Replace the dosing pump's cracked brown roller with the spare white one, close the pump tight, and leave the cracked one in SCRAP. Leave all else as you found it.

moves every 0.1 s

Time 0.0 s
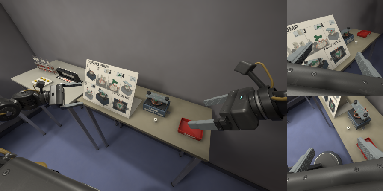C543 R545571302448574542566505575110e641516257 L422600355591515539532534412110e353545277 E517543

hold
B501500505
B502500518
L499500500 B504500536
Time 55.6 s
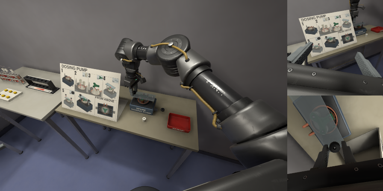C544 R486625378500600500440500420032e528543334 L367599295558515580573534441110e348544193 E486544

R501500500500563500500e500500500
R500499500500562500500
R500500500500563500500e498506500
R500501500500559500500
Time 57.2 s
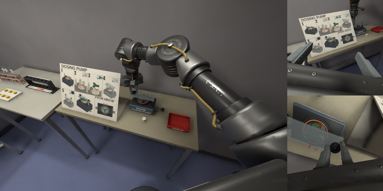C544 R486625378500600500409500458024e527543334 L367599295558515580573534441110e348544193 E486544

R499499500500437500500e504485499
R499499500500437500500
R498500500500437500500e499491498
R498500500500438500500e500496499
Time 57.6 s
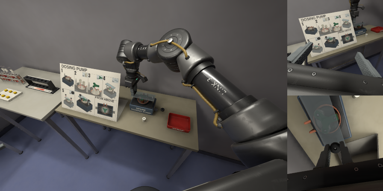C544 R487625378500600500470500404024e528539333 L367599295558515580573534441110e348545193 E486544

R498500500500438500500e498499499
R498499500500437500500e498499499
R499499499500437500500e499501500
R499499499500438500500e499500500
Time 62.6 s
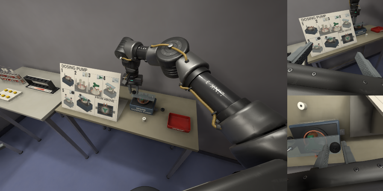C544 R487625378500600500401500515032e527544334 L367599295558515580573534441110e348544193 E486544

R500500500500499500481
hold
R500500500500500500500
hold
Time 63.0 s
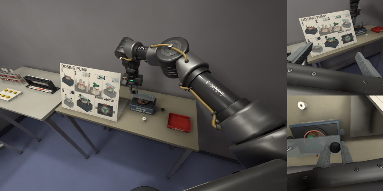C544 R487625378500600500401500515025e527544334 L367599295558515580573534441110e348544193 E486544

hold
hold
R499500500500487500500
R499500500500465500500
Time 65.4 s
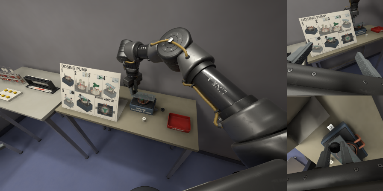C544 R487625378500600500559500581024e528538333 L367599295558515580573534441110e348544193 E486544

R500500499500450500500e498498499
R500500499500472500500
hold
hold
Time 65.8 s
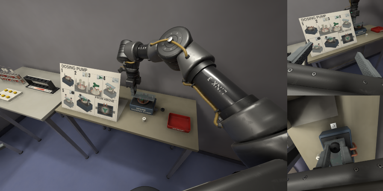C544 R487625378500600500527500596024e528537333 L367599295558515580573534441110e348544193 E486544

hold
R500500499500501500510
R500500499500501500508
hold
hold
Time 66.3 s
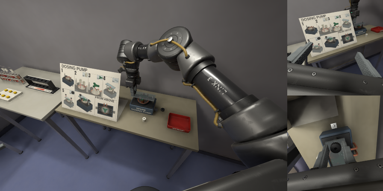C544 R486625378500600500528500596032e528537333 L367599295558515580573534441110e348544193 E486544

R500500501500513500500
R500500501500535500500
R500500500500553500500
R501499500500561500500
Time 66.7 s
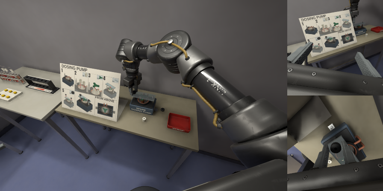C544 R486625378500600500569500572032e528540333 L367599295558515580573534441110e348544193 E486544

R501500500500562499500
R501500500500563499500e498505500
R500500499500562500500e500500500
R500499500500562500500e501497500
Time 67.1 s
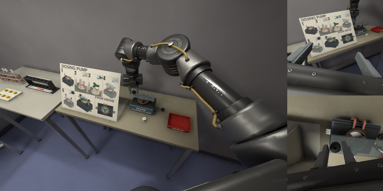C544 R486624378500600500600500498032e528542334 L367599295558515580573534441110e348544193 E486544

R500500500500562500500e500500500
R501500500500563500500e500500500
R500500500500562500500e501498500
R500500500500563500500
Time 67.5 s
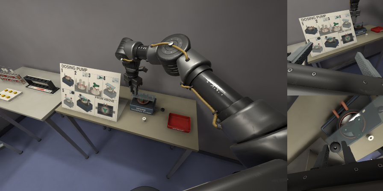C544 R486625378500600500566500425032e528542334 L367599295558515580573534441110e348544193 E486544

R500500500500563500500e500500500
R500500499500563500500e500499500
R501499500500562500500e501497500
R501500500500562500500e500501500
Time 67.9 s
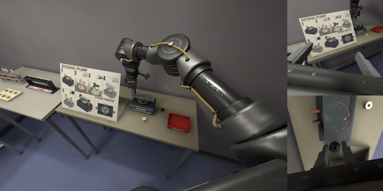C544 R486625378500600500488500401032e528542334 L367599295558515580573534441110e348544193 E486544

R501500500500562500500e500501500
R500500500500562500500e500500500
R500500500500562500500e500500500
R500500500500563500500e500500500
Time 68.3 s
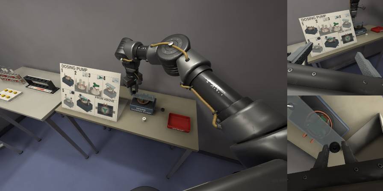C544 R486624378500600500418500442032e528542334 L367599295558515580573534441110e348544193 E486544

R500500500500563500500
R500500500500562500500
R501500499500550500500
R501500500500528500500
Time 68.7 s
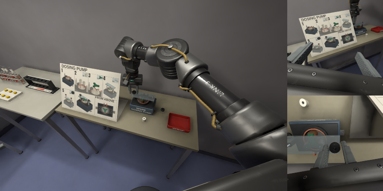C544 R486625378500600500401500511032e527545334 L367599295558515580573534441110e348544193 E486544

hold
hold
R500500499500500500481
hold
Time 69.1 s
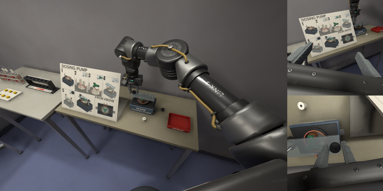C544 R486625378500600500401500515032e527546334 L367599295558515580573534441110e348544193 E486544

hold
hold
hold
hold
R499499500500487501500e502495500
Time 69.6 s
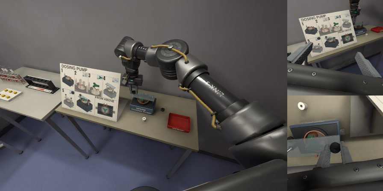C544 R487625378500600500401500515025e527546334 L367599295558515580573534441110e348544193 E486544

R499499500500465501500
R499499500500446501500
R499499500500439500500e503485499
R499499500500438500500
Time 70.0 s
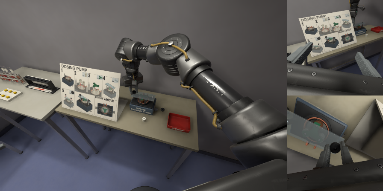C544 R486625378500600500414500449025e528542334 L367599295558515580573534441110e348544193 E486544

R499499500500437500500
R499499500500438500500
R499499500499437500500e501495499
R499499500499437500500e498500499
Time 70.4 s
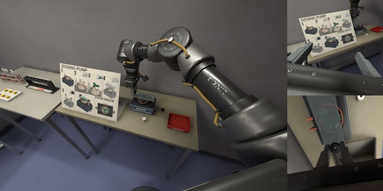C544 R487625378500600500480500402025e528538333 L367599295558515580573534441110e348544193 E486544

R499499500499438500500e500502500
R499499499500437500500e499501500
R499499499500438500500e499501500
R499499499499437500500
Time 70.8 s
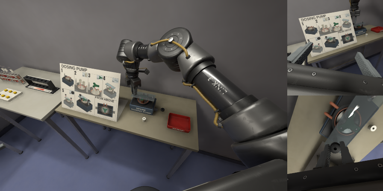C544 R487624378500600500559500420025e528538333 L367599295558515580573534441110e348544193 E486544

R499499499499438500500e498499499
R499499499500437500500e499501500
R499499499500437500500e498503500
R499499499500438500500e497500499
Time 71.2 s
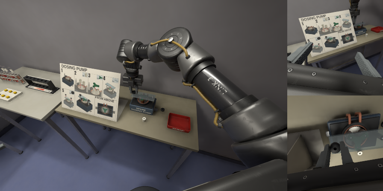C544 R487624378500600500600500490025e528538333 L367599295558515580573534441110e348544193 E486544

R499499499500439500500e497500499
R499499499500438500500e499501500
R500499499500438500500e499501500
R500499499500437500500e498498499
